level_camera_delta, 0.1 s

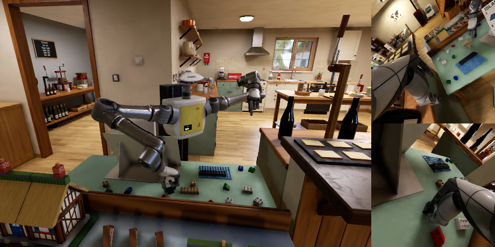R -74 614 831, 0 100 0, 89 0 45, 16, tips 15 26 134, 16 71 136, 7 47 80, -11 44 72. L 414 297 1177, 0 100 0, 13 0 99, 34, tips 13 -16 134, 16 -85 135, 7 -47 80, -11 -44 71. Base. Camera 637, 0 30 95, 100 0 0

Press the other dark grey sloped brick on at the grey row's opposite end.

R500500500500500500484t503531489i505470487m500500496r500500497 L500500500500500500499t500500500i500500500m500500500r500500499 B500500500
